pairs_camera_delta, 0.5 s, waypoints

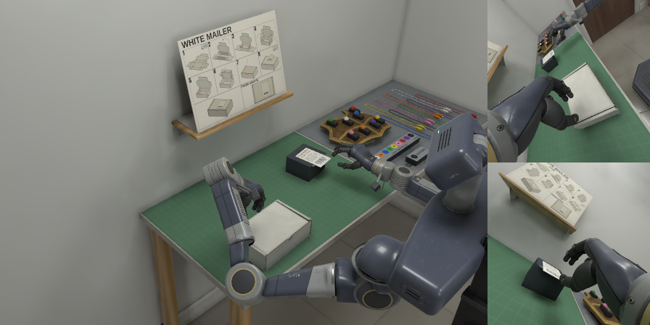R 348 -13 1866, -67 12 74, -41 -88 -23, 28, tips 15 25 124, 24 69 125, 6 69 125, -10 40 66, -21 39 60. L 22 148 1524, 1 80 59, -65 46 -61, 36, tips 15 -21 125, 24 -72 125, 6 -72 125, -10 -40 66, -22 -39 60. Base. Camera 1952, 1 -81 -58

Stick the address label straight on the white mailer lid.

R: position x=+3 y=+0 z=+3 rotation rx=-0.2 ry=+0.0 rz=+0.2 grip=+1 thumb thumb_x=+0 thumb_y=+0 thumb_z=+0 index index_x=+0 index_y=+0 index_z=+0 middle middle_x=+0 middle_y=+0 middle_z=+0 ring ring_x=-1 ring_y=+0 ring_z=+0 little little_x=+0 little_y=+0 little_z=+0 | L: position x=+3 y=-2 z=+2 rotation rx=-0.1 ry=+0.1 rz=+0.5 grip=+1 thumb thumb_x=+0 thumb_y=+0 thumb_z=+0 middle middle_x=+0 middle_y=+0 middle_z=+0 ring ring_x=+0 ring_y=+0 ring_z=+0 little little_x=+0 little_y=+0 little_z=+0 | base forward=+0 left=+0 turn_left=+0.0
